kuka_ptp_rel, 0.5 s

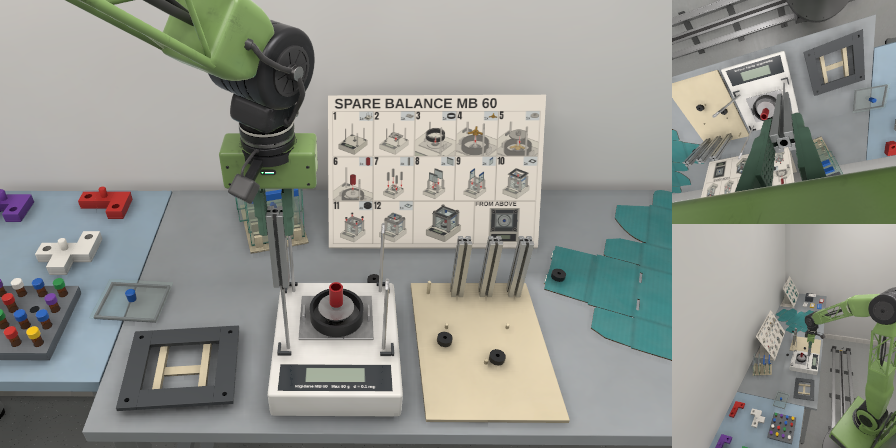R joints 5 10 121 0 49 -38, 598 -43 300, 0 0 -100, -54 84 0, 22. Torso joints 577. Base. Camera 141 -451 814, 64 44 -64, 56 -83 -1

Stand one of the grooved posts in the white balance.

PTP_REL {A1 0.00, A2 2.81, A3 3.67, A4 0.01, A5 -6.46, A6 -0.02}
GRIP(11.8)
